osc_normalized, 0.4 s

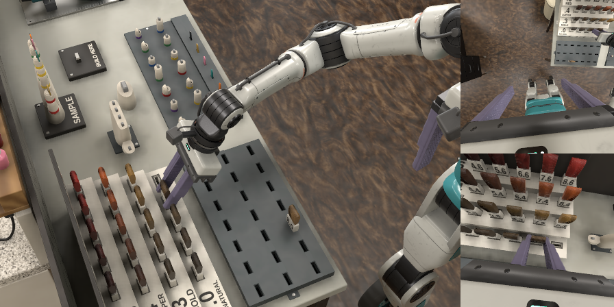R 568 -464 842, 49 -9 -87, -18 -98 0, 33. L 372 12 1297, 0 0 -100, 0 -100 0, 128. Camera 869 206 1991, -33 -48 -81, -83 56 1

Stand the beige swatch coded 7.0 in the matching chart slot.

[0.001, -0.002, -0.037, 0.000, 0.000, 0.000, 0.25, 0.000, 0.000, 0.000, 0.000, 0.000, 0.000, -1.00]
